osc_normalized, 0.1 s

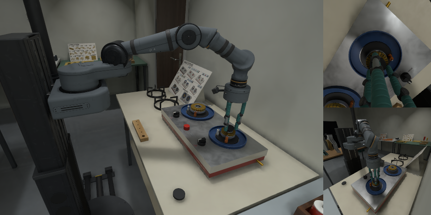R 663 -195 143, 0 0 -100, -19 -98 0, 43. Base. Camera 109 -728 588, 33 83 -45, 93 -37 1

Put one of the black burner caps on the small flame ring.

[-0.001, 0.000, -0.012, 0.000, 0.000, 0.000, 0.46, 0.000, 0.000, 0.000]
